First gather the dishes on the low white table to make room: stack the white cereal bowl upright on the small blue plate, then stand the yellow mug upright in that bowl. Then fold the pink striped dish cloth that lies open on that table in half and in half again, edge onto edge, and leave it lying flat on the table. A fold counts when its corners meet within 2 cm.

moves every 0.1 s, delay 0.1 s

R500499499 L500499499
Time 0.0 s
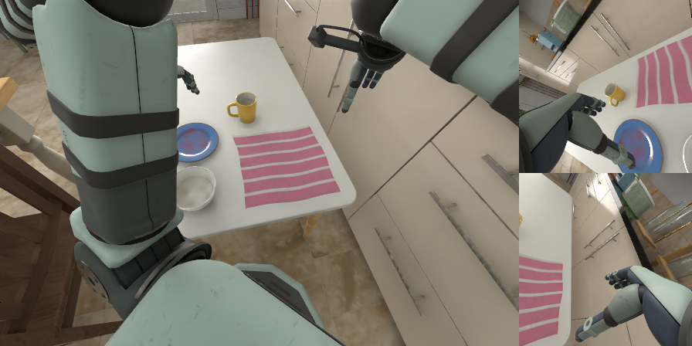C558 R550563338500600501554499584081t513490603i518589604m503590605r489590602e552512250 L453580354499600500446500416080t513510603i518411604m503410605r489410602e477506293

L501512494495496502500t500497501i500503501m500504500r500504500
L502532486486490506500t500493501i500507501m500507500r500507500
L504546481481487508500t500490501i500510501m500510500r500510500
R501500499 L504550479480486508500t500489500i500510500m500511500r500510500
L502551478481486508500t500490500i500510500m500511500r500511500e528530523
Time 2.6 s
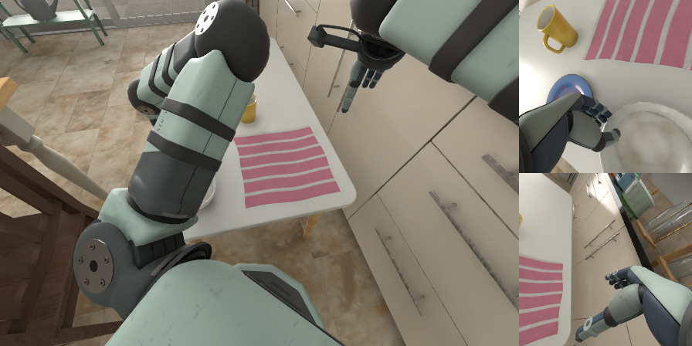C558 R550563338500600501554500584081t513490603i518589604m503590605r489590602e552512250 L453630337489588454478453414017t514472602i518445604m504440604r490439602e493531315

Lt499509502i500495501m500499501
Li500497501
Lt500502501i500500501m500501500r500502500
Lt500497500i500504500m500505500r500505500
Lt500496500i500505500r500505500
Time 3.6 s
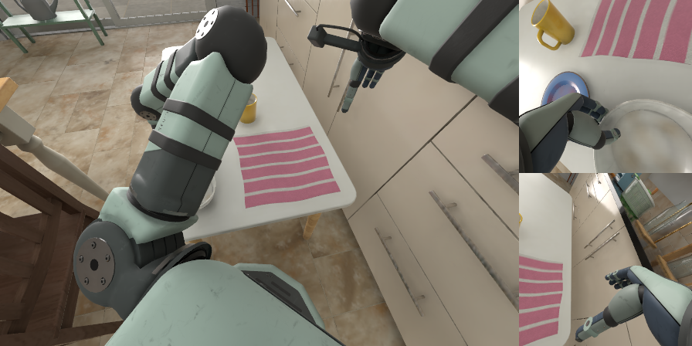C558 R550563338500600501554500584081t513490603i518589604m503590605r489590602e552512250 L453632336489588454478453414012t513474604i518449606m504449605r490449602e492533317

Lt500497500i500500499m500505500r500505500
Lt500496500m500505500r500505500
Lt500496500i500499500m500505500r500505500
Lt500496500m500504500
Lt500496500i500499500m500500499
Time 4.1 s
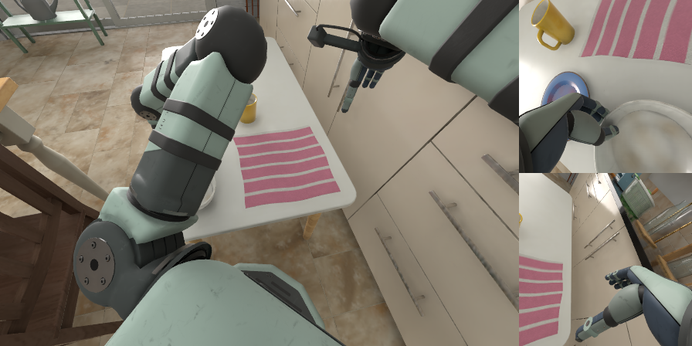C558 R550563338500600501554500584081t513490603i518589604m503590605r489590602e552512250 L453632336489588454478453414004t513469604i518449605m503456606r490456602e492533317

Lt500496500m500499499
Lt500492497i500506498m500504498r500502500
Lt502479490i499514496m500509497
Li499513495m501509496
Lt502478489i499512495m501509496
Lt502477487i500513494m501509495
hold
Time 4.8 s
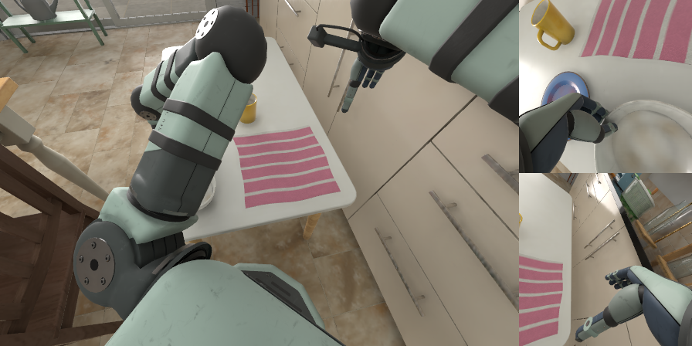C558 R550563338500600501554500584081t513490603i518589604m503590605r489590602e552512250 L453632336489588455478453414000t514465604i517452604m504457605r490459602e492533317

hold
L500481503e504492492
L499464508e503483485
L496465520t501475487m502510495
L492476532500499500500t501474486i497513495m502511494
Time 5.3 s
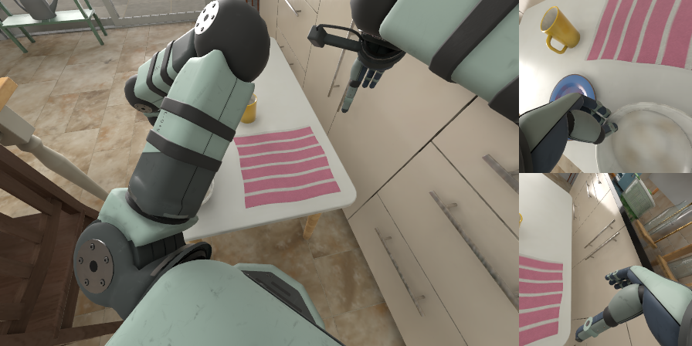C558 R550563338500600500554500584081t513490603i518589604m503590605r489590602e552512250 L452625338489588455478453414000t515465603i519454604m503457605r490459602e493529313

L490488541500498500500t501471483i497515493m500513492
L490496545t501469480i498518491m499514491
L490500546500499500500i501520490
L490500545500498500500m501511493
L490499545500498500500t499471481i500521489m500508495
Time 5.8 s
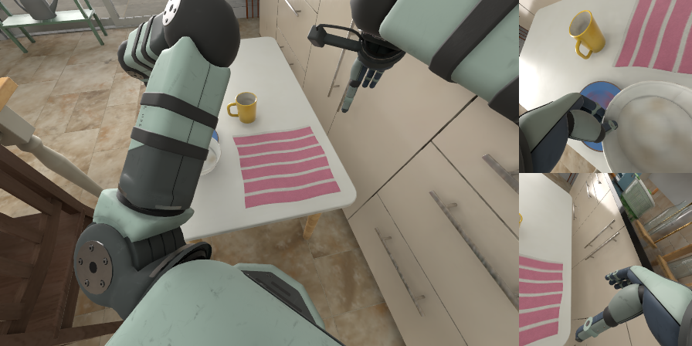C558 R550563338500600501554500584081t513490603i518589604m503590605r489590602e552512250 L447619360490589455480453414000t517463603i517451605m504461603r490459602e482530319

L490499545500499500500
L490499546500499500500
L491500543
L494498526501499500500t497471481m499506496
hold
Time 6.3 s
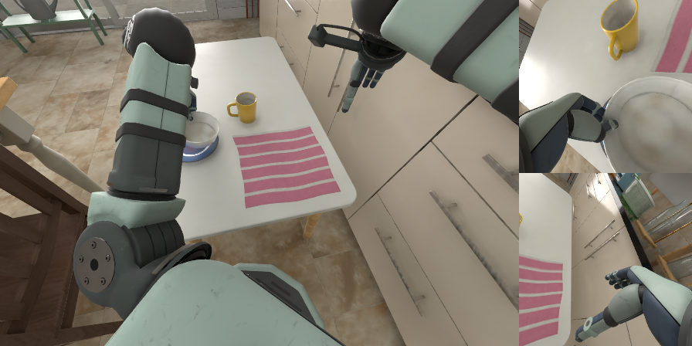C558 R550563338500600501554500584081t513490603i518589604m503590605r489590602e552512249 L442619385491588454483453414000t518463603i517452605m505461603r490459602e463539329

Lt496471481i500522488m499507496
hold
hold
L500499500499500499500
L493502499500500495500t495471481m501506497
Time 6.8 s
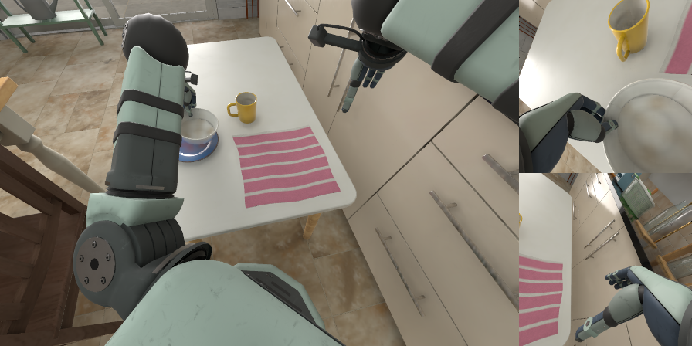C558 R550563338500600501554500584081t513490603i518589604m503590605r489590602e552512250 L441619387491589454484453413000t517463603i517451605m503462603r490459602e461540329

L480508498501500489500
L475513498502500487500
L480518498502500490500
L490518498501500494500
L497514498
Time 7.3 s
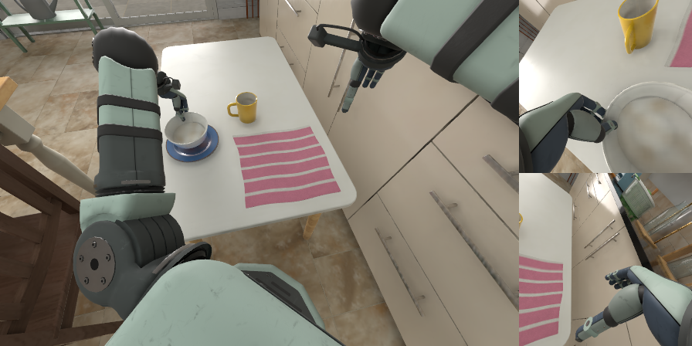C558 R550563338500600501554500584081t513490603i518589604m503590605r489590602e552512249 L433627387506590456476459412000t516463603i517451605m503462603r490459602e445546331

L500509498t496484492i500512495m501503498
Lt500501500i500501500m500500501
Li500499500m500499500r500499500
hold
Lt499500500i500499500m500498500r500498500
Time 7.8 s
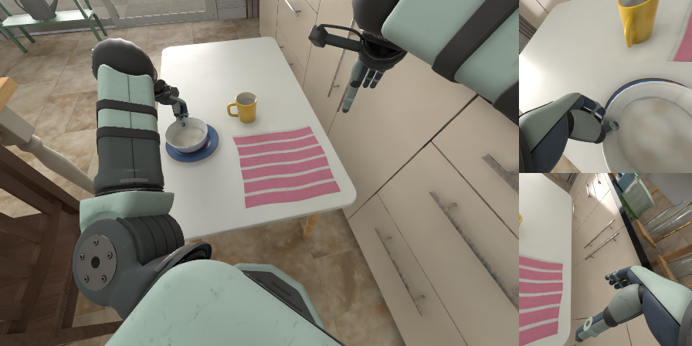C558 R550563338500600501554500584081t513490603i518589604m503590605r489590602e552512250 L432630387507590457476459412000t517465603i516450605m503462604r490459602e444548331

Lr500498500
Lt498504500i500495500m499494500r500495500
Lt496511500i500490500m498487501r500490500
Lt495517500i501487500m500483502r499487500
Lt497514501i501489500m501489501r499486500
Lt499507501i501495500m501490501r500491500
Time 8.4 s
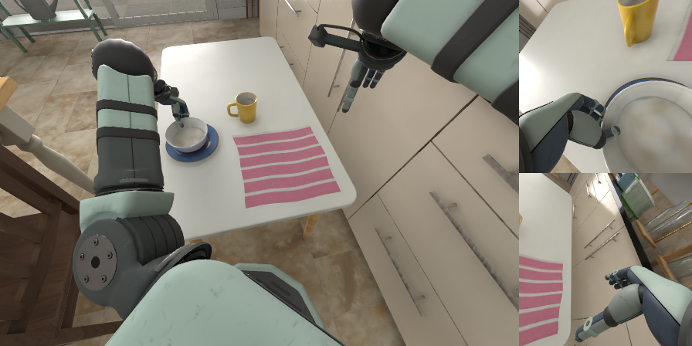C558 R550563338500600501554500584081t513490603i518589604m503590605r489590602e552512250 L432630387507590456476459412018t514475603i517440605m501449604r489448602e444548331

Li500499500m501494500r501495500
Li500502500r501498500
Li500503500
Li500503500
hold
hold
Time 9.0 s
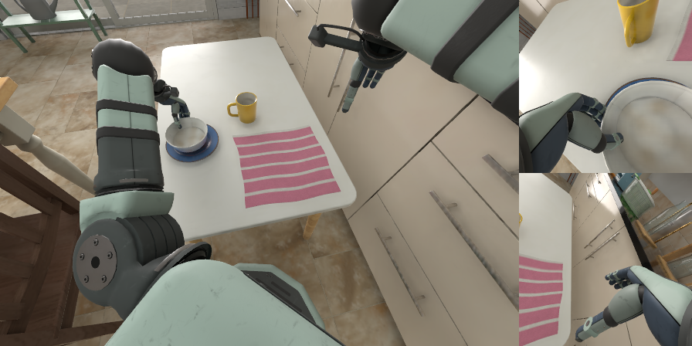C558 R550563338500600501554500584081t513490603i518589604m503590605r489590602e552512250 L432630387507590456476459412031t513482604i517439605m503439605r490439602e444548331

Li500501500
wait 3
L500479503
L503460507502501500500t500501500i500499500m500499500r500499500
L517459507509502499500
L533468504516502498500t500502500m500499500r500498500
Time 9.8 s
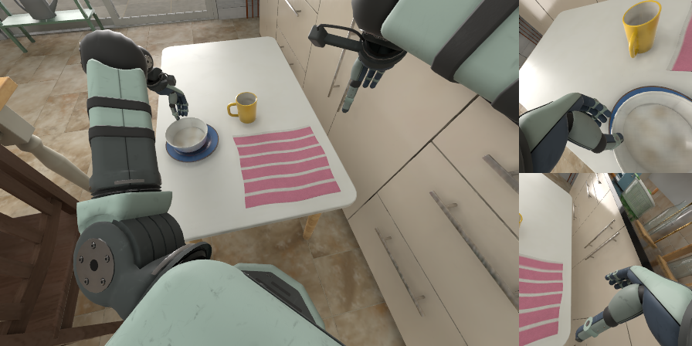C558 R550563338500600501554500584081t513490603i518589604m503590605r489590602e552512250 L433620390507591459475462411031t513483604i517439605m503439605r490438602e443544330

L544477502521502498500i500499500e553470490
L548484501523502498500m500499500
L551487500524502498500
L552488500524502498500
L552488500523503498500
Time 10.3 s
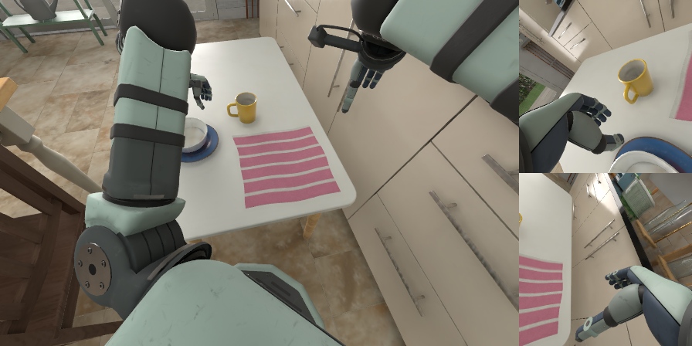C558 R550563338500600500554500584081t513490603i518589604m503590605r489590602e552512250 L459610393510599499470502405034t513484604i517437605m503437605r490437602e469529323

L552488500523503498500
L552489500522502498500
L549490500520502498500
L530493500512502499500
L510497500504501499500
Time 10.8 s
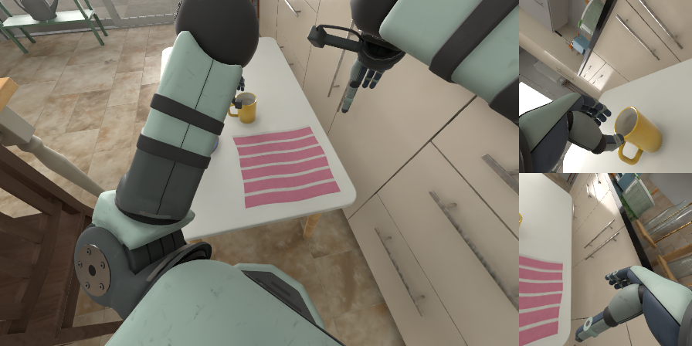C558 R550563338500600501554500584081t513490603i518589604m503590605r489590602e551512250 L486604394515592537466539415034t513484604i517437605m503437605r490437602e489525312

hold
hold
hold
hold
L501511501t500498500r500501500e505511506
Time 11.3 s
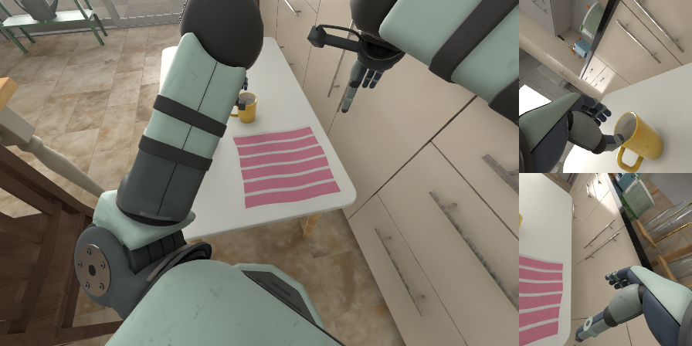C558 R550563338500600501554500584081t513490603i518589604m503590605r489590602e551512250 L487604394515591538466541415034t513484604i517437605m503437605r490437602e491526312

L503524503t500492499i500503500m500501500r500503500
L504529504t500499500i500501500r500502500
L503528504t500498500i500503500m500504500r500504500
L502528503t500497500m500501500
L503526503t501484496i500508498m500503499
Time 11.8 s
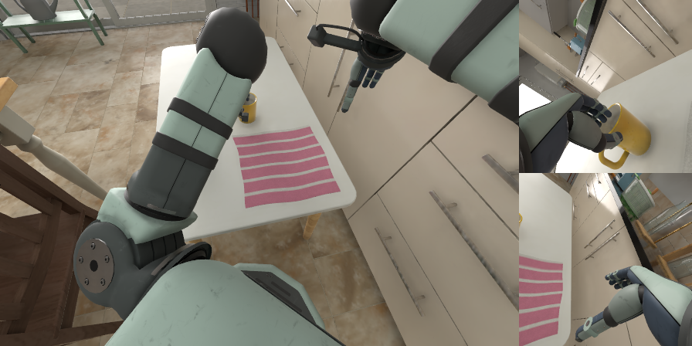C558 R550563338500600501554500584081t513490603i518589604m503590605r489590602e551512250 L489619397516591538466541415027t513480604i517440605m503440605r490441602e492536318

L502515501t499500500i500501500m500502500
L501504500t500494499i500503500m500503500
Lt499507502i500498501m500501501
Lt500503501r500502500
Lt500500501i500502501m500503501r500506500
Lt500496500i500504500m500505500
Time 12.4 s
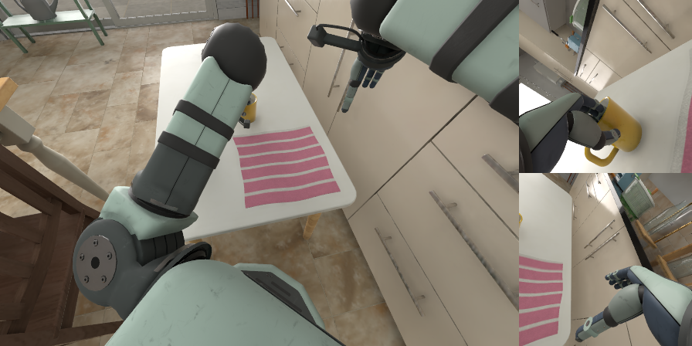C558 R550563338500600501554500584081t513490603i518589604m503590605r489590602e551512250 L489623398516591538466541415021t513476604i517443605m503442605r490442602e492539320

Li500505500m500506500r500506500
Lt500496500i500506500m500506500r500506500
Lt500497500i501500500m500506500r500506500
Lt500496500m500506499r500506500
Lt500496500i500498500m500506500r500501499
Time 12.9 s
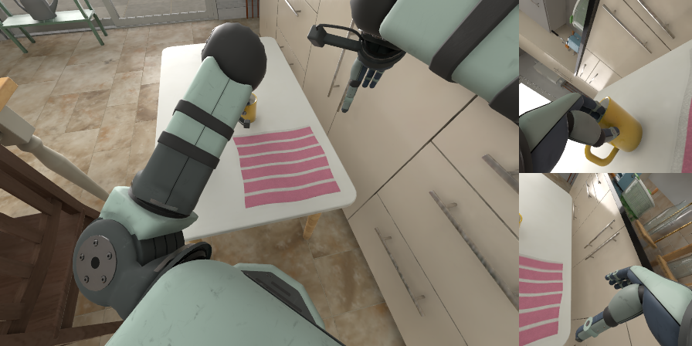C558 R550563338500600501554500584081t513490603i518589604m503590605r489590602e551512250 L489623398516591538466541415009t513471604i518448606m503450606r490451603e492539320

Lt500496500m500505500
Lt500496500m500504500
Lt500499500i500502500m501502499
Lt501486494i500510497m501506497r500502499
Lt503473485i499518493m501510494r500503499
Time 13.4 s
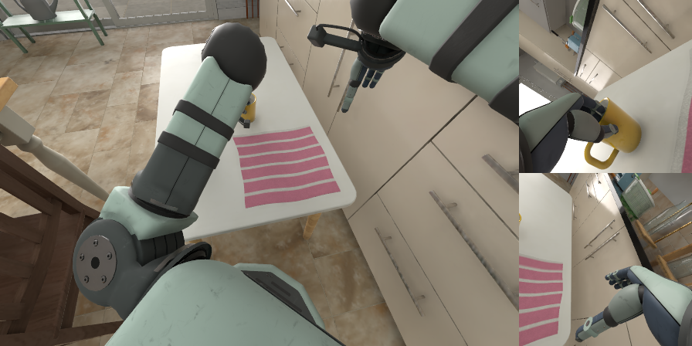C558 R550563338500600501554500584081t513490603i518589604m503590605r489590602e551512250 L489623398516591538466541415004t513467605i518447606m503455606r490452602e492539320

Lt505465477i499522490m501513492r501504498
Lt505467478r501505498
Lt504468479m501514492
Lt503469480i501521490r500503499
hold
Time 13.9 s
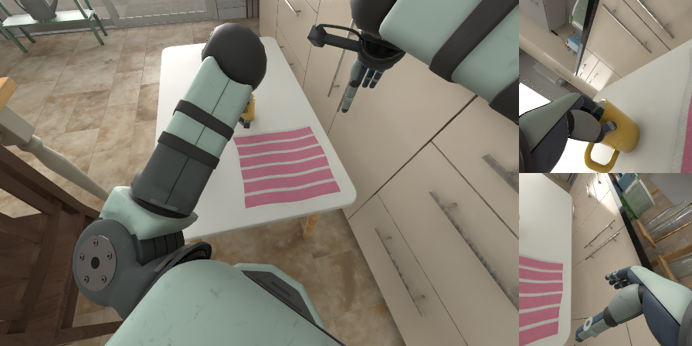C558 R550563338500600500554500584081t513490603i518589604m503590605r489590602e551512250 L489624398516591537466541415000t515463603i515449605m503456605r490455601e492539320

hold
hold
Lt500471482i498518492m499513493
L500497499t498478488i498514494m499511494r500503499
Lm499510494
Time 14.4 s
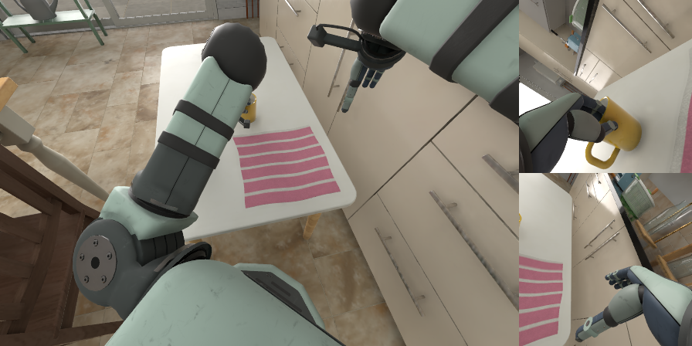C558 R550563338500600501554500584081t513490603i518589604m503590605r489590602e551512250 L489624398516591537466540415000t516464603i521449605m505456605r490453602e492539320

Li496512495
Lt497477488i498513495
hold
L500495499
L498479498
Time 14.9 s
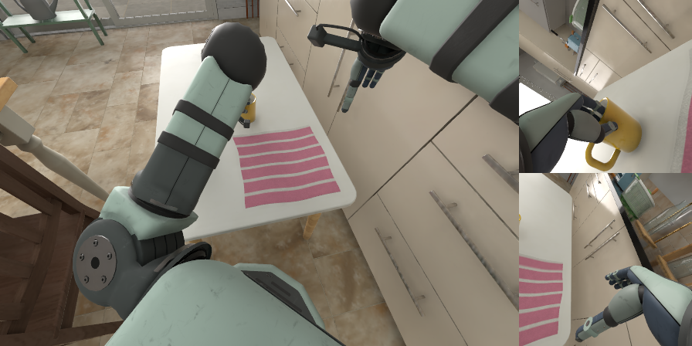C558 R550563338500600501554500584081t513490603i518589604m503590605r489590602e551512250 L489623398516591537466540415000t515464603i518449605m501457605r489454602e492538320

L496462496
L493453493t497476487i499515494r501504498
L488457489t498473484i499517492m503510494
L477472482t499470481i499519491m503512493r501505498
L466487475t499468480i499520491e482488500
